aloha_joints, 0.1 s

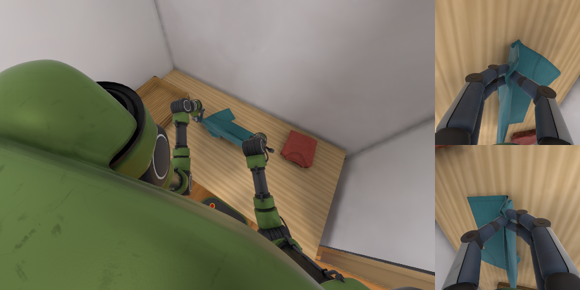R joints -43 6 104 -34 -71 -137, 496 56 118, 19 0 -98, -98 1 -19, 0, tips 0 -8 144, 12 5 146, -12 3 145. L joints 35 0 111 29 -68 144, 498 436 118, 19 0 -98, 98 -1 19, 0, tips 0 12 145, 12 -5 147, -12 -5 146. Torso joints 671. Base. Camera 86 37 857, 38 25 -89, 55 -84 0
[0.614, 0.000, 1.934, 0.508, -1.188, 2.516, 0.00, 0.000, 0.012, 0.145, 0.012, -0.005, 0.147, -0.012, -0.005, 0.146, -0.743, 0.096, 1.820, -0.599, -1.239, -2.395, 0.00, 0.000, -0.008, 0.144, 0.012, 0.005, 0.146, -0.012, 0.003, 0.145, 0.671, 0.000, 0.000, 0.000]

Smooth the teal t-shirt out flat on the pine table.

[0.651, -0.060, 1.941, 0.573, -1.130, 2.443, 0.00, 0.000, -0.012, 0.133, 0.012, 0.015, 0.137, -0.012, 0.012, 0.137, -0.785, 0.043, 1.827, -0.668, -1.197, -2.322, 0.00, 0.000, 0.013, 0.132, 0.012, -0.013, 0.137, -0.012, -0.012, 0.137, 0.671, 0.000, 0.000, 0.000]
